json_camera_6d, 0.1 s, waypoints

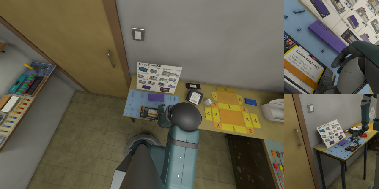R 154 159 891, 1 34 94, 17 -93 34, 14, tips 18 26 107, 17 67 108, 6 43 74. Base. Head 100 66. Camera 908, 0 -41 -91
{"arm": {"position": [0.154, 0.159, 0.891], "rotation": [-0.985, -0.157, 0.071, 0.172, -0.926, 0.337], "gripper": 0.014, "thumb": [0.018, 0.026, 0.107], "index": [0.017, 0.067, 0.108], "middle": [0.006, 0.043, 0.074]}, "base": [0.000, 0.000, 0.000], "head": [1.752, 1.151]}

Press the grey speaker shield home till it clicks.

{"arm": {"position": [0.153, 0.158, 0.891], "rotation": [-0.984, -0.159, 0.075, 0.176, -0.926, 0.335], "gripper": 0.014, "thumb": [0.017, 0.027, 0.106], "index": [0.017, 0.067, 0.108], "middle": [0.006, 0.043, 0.074]}, "base": [0.000, 0.000, 0.000], "head": [1.749, 1.150]}
